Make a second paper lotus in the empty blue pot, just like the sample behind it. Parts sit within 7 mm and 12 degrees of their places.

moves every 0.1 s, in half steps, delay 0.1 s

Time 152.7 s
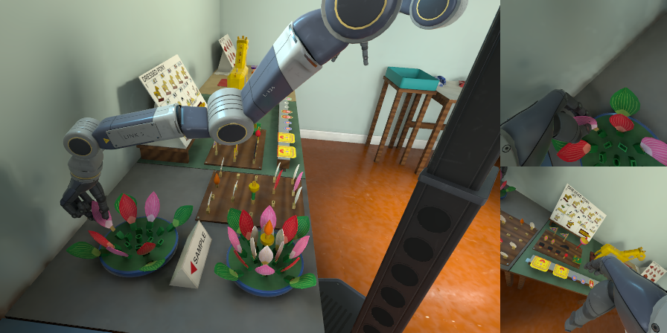C532 R597550528500600500405500532096t515488623i521606624m504606625r487607622l472604602e560481492 L412627388534594494592466482001t515463624i524448626m507446625r490459562l479461556e495556388

L504504498494484492500
L505504497495488496500
L508506498
L511508499
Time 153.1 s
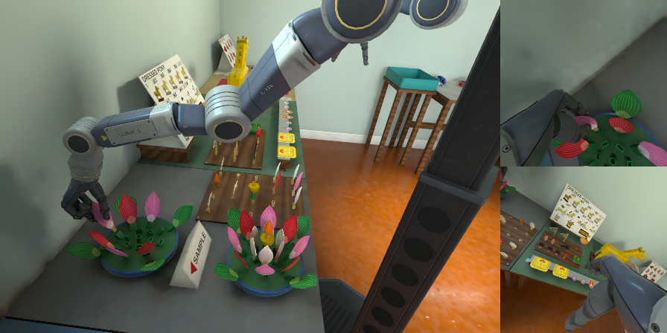C532 R597550528500600500405500532096t515488623i521606624m504606625r487607622l472604602e560481492 L413628388538592494592462491001t515463624i524448626m507446625r490459562l479461556e494555389

L510508497
L510510497
L508510498
L509510500
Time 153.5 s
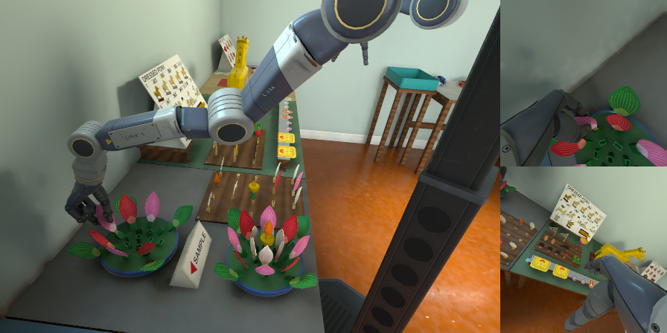C532 R597550528500600500405500532096t515488623i521606624m504606625r487607622l472604602e560481492 L415631388538592494592462491001t515463624i524448626m507446625r490459562l479461556e495556388

L508510498
hold
hold
L504500500
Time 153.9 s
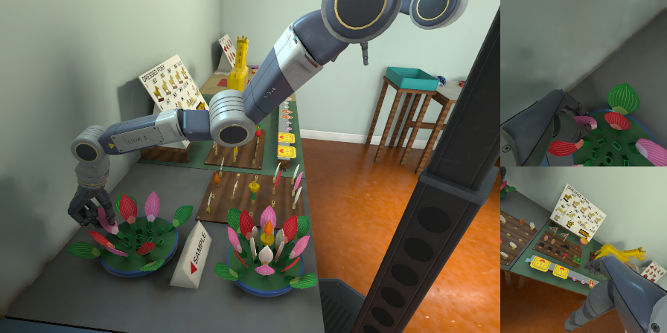C532 R597550528500600500405500532096t515488623i521606624m504606625r487607622l472604602e560481492 L415632388537592494592462491001t515463624i524448626m507446625r490459562l479461556e495556388

hold
Lt501498499i500502499
Lt500499500i500501500m500501500
Lt500501500i500499500m500499500
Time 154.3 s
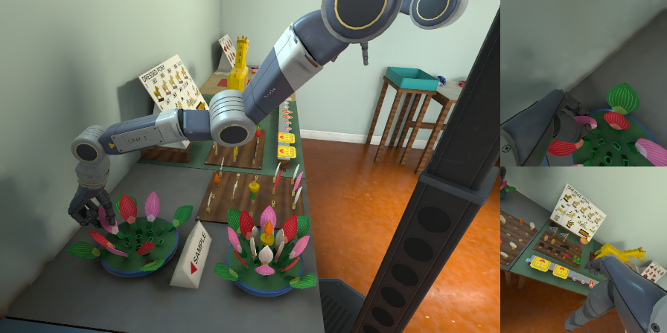C532 R597550528500600500405500532096t515488623i521606624m504606625r487607622l472604602e560481492 L416632388538592494592462491001t515463624i524447626m507446625r490459562l479461556e495556388

Lt500502500i500498500m500498500
L502498499500500500500t500503500i500494501m500496500
Lt500504500i501494500m500495500
Lt500508500i500485500m500492500r500500502l500500502
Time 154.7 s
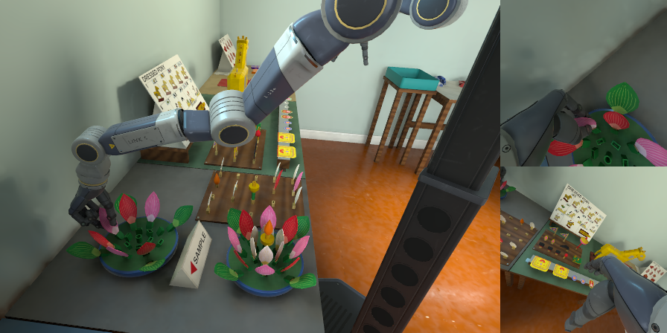C532 R597550528500600500405500532096t515488623i521606624m504606625r487607622l472604602e560481492 L416633388538592494592462491006t515466625i523447626m507443625r490459562l479461556e495556388

Lt500504500i500490499
Lr500500502
Li500499499r500500502l500500502
L500496500
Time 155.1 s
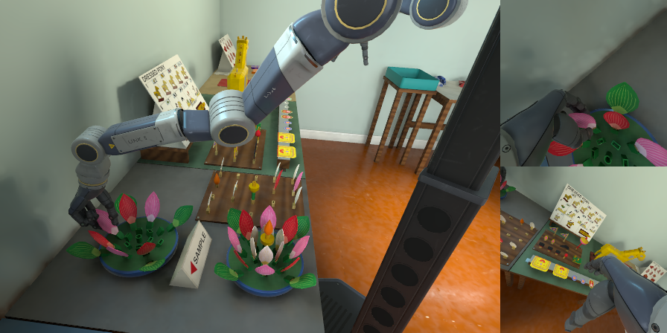C532 R597550528500600500405500532096t515488623i521606624m504606625r487607622l472604602e560481492 L416633388538592494592462491020t515471625i524435626m507436625r490459564l478461558e495556388

L498490501m499500500r500501501
L494480501
L488464502
L481450503
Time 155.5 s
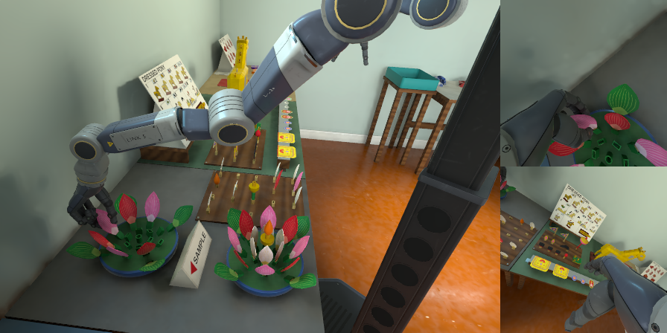C532 R597550528500600500405500532096t515488623i521606624m504606625r487607622l472604602e560481492 L414628388538592494592462491020t515470625i524436625m506436625r490460566l478461560e494555389

L480442504
L488438507
L515438515500500504500
L548446527502500508500e560536536
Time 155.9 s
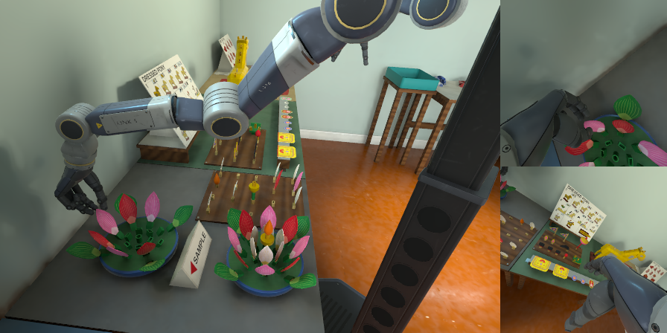C532 R597550528500600500405500532096t515488623i521606624m504606625r487607622l472604602e560481492 L411617390537593494592462491020t515470625i524436625m506436625r490460566l478461560e495554391

L582466540502500512500
L605484548501500515500
L613496551502500517500
L613502551504500516500
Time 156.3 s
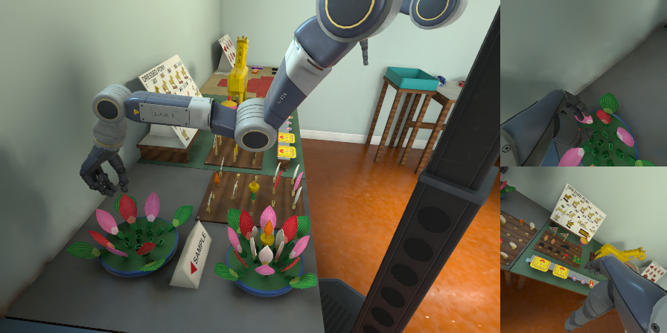C532 R597550529500600500405500532096t515488623i521606624m504606625r487607622l472604602e560481492 L428611399527596494596473490020t515470625i524436625m506436625r490460566l478461560e520568394

L613504551503500514500
L611504552503500514500
L611506552504500516500
L613506551504500516500
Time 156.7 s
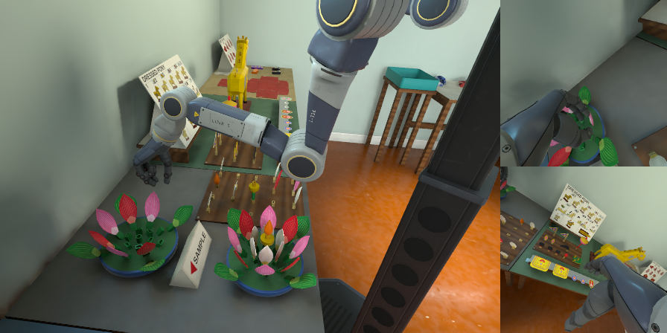C532 R597550529500600500405500532096t515488623i521606624m504606625r487607622l472604602e560481492 L455611412512599497599487490020t515470625i524436625m506436625r490460566l478461560e543576376

L612506549504498516500
L612506549504498516500
L613506551503500514500
L611506552503500514500
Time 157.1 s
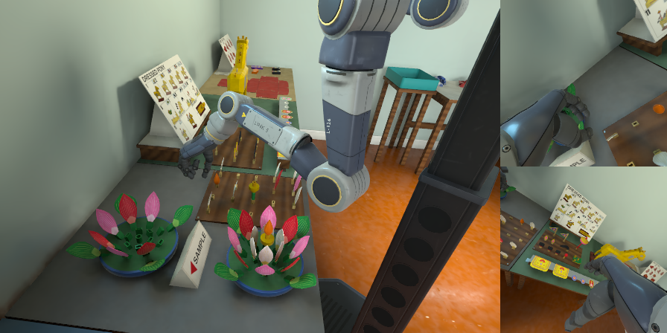C532 R598550528500600500405500532096t515488623i521606624m504606625r487607622l472604602e560481492 L476612422501600499600499490020t515470625i524436625m506436625r490460566l478461560e548574355

L610506550504500516500
L612504549502500517500
L612506549501500515500
L610506550503500514500
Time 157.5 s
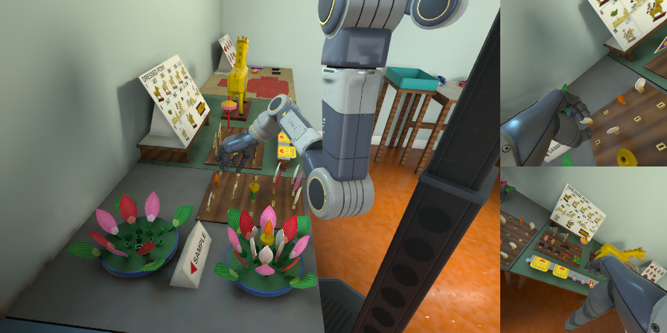C532 R597550529500600500405500532096t515488623i521606624m504606625r487607622l472604602e559481492 L501614434488599500599512490020t515470625i524436625m506436625r490460566l478461560e543574353

L610504550503500514500
L609506548503500514500
L603514545503500514500
L590524538502500512500
